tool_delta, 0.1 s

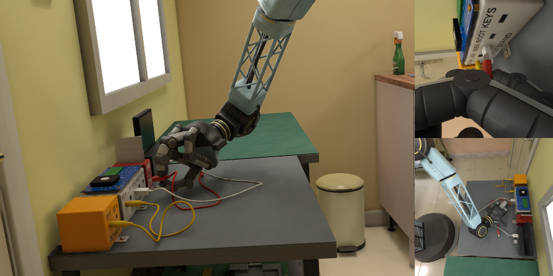R -124 262 945, -69 31 -66, 26 95 18, 3, tips 0 -8 163, 30 -54 60, 0 18 174, -30 -55 59. Camera 1126, -2 20 98, 100 10 0

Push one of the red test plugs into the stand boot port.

R507505509501499500497t500505497i500501500m500489496r500500499
